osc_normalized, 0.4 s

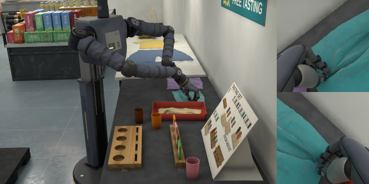R 528 234 18, -2 2 -100, 68 73 0, 0, tips 15 42 123, 20 57 125, 3 55 125, -12 51 121, -28 53 109. L 387 360 21, 2 -3 -100, -76 -65 0, 8, tips 14 -45 124, 23 -56 127, 4 -81 125, -13 -63 122, -27 -65 109. Base. Camera 1495 -1416 785, -61 72 -35, 77 63 -4

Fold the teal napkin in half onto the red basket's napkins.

[-0.004, -0.004, 0.038, 0.000, 0.000, 0.000, 0.99, 0.000, 0.000, 0.000, 0.000, 0.000, 0.000, 0.000, 0.000, 0.000, 0.000, 0.000, 0.000, 0.000, 0.000, 0.000, 0.002, -0.002, 0.038, 0.000, 0.000, 0.000, 1.00, 0.000, 0.000, 0.000, 0.000, 0.000, 0.000, 0.000, 0.000, 0.000, 0.000, 0.000, 0.000, 0.000, 0.000, 0.000, 0.000, 0.000, 0.000]
